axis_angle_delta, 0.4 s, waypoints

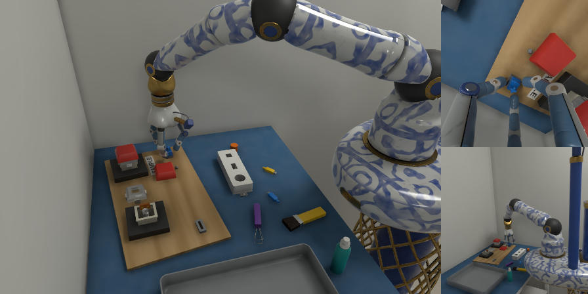R 498 -395 38, 0 0 -100, 100 -7 0, 33, tips 0 -25 147, 21 12 147, -21 12 147. Base. Camera 727 391 601, -38 -73 -57, -89 45 1

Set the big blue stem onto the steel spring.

position: 0.0 0.0 -0.3; rotation: -0.56 -0.81 0.17 0.1; gripper: 0.6; thumb: 0.0 0.8 0.0; index: -0.8 -0.5 -0.1; middle: 0.8 -0.5 -0.1
base: 0.0 0.0 0.0
